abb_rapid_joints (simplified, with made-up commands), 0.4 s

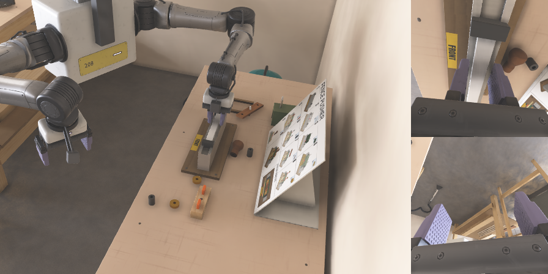R joints 121 55 -111 82 -67 107 -144, 520 -413 289, -21 4 -98, -18 -98 0, 94. L joints 94 35 -98 101 92 -84 5, 524 141 109, 0 0 -100, 87 49 0, 31. Torso joints 317. Base. Camera 1282 -769 989, -51 58 -63, 72 70 6
T_ROB_R: MoveAbsJ [120.6,55.1,-110.6,81.6,-66.6,107.3,-143.9], v10, fine, tool0;
T_ROB_R: g_MoveTo 94.0;
T_ROB_L: MoveAbsJ [94.5,35.1,-98.1,101.4,92.5,-83.8,5.2], v10, fine, tool0;
T_ROB_L: g_MoveTo 30.9;
Set_torso [317.4];
Set_base [0.0,0.0,0.0];

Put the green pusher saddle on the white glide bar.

T_ROB_L: MoveAbsJ [98.5,41.5,-96.7,96.2,96.2,-88.3,-21.8], v300, fine, tool0;
T_ROB_L: g_MoveTo 74.2;
